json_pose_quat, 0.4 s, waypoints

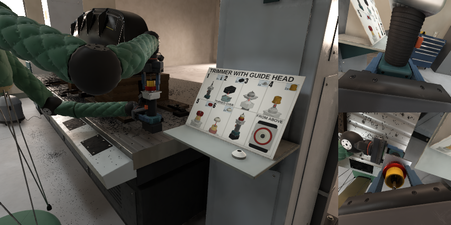R 657 -440 275, 0 1 -100, 47 -88 -1, 57. L 656 -453 124, -7 -100 0, -100 7 0, 64. Base. Camera 43 -1217 461, 65 69 -30, 73 -69 0
{"right": {"position": [0.657, -0.440, 0.275], "rotation": [0.006, -0.970, -0.244, 0.001], "gripper": 0.057}, "left": {"position": [0.656, -0.453, 0.124], "rotation": [0.518, 0.481, -0.517, 0.483], "gripper": 0.064}, "base": [0.000, 0.000, 0.000]}

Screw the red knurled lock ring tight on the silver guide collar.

{"right": {"position": [0.656, -0.440, 0.276], "rotation": [0.002, -0.993, 0.122, 0.002], "gripper": 0.047}, "left": {"position": [0.656, -0.454, 0.127], "rotation": [0.517, 0.483, -0.517, 0.482], "gripper": 0.054}}
